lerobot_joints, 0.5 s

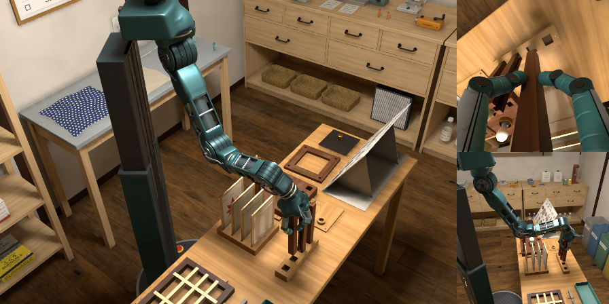R joints 48 25 84 28 -77 141, 448 -326 203, 3 2 -100, -99 11 -3, 21, tips 0 -19 152, 15 8 152, -17 10 153. Torso joints 841. Base. Camera 342 -1400 1407, -6 77 -63, 100 4 -5
{"j1.pos": 47.9, "j2.pos": 24.8, "j3.pos": 84.0, "j4.pos": 27.5, "j5.pos": -77.3, "j6.pos": 140.7, "grip.pos": 14, "thumb_x.pos": 0.0, "thumb_y.pos": -19.2, "thumb_z.pos": 152.5, "index_x.pos": 14.7, "index_y.pos": 8.5, "index_z.pos": 152.2, "middle_x.pos": -17.5, "middle_y.pos": 10.1, "middle_z.pos": 152.7, "t1.pos": 841.0, "forward.pos": 0.0, "left.pos": 0.0, "turn_left.pos": 0.0}

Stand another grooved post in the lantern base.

{"j1.pos": 41.8, "j2.pos": 20.3, "j3.pos": 105.4, "j4.pos": 37.9, "j5.pos": -99.5, "j6.pos": 136.1, "grip.pos": 4, "thumb_x.pos": 0.0, "thumb_y.pos": -10.2, "thumb_z.pos": 148.5, "index_x.pos": 4.6, "index_y.pos": 3.4, "index_z.pos": 147.1, "middle_x.pos": -5.5, "middle_y.pos": 2.1, "middle_z.pos": 146.7, "t1.pos": 841.0, "forward.pos": 0.0, "left.pos": 0.0, "turn_left.pos": 0.0}
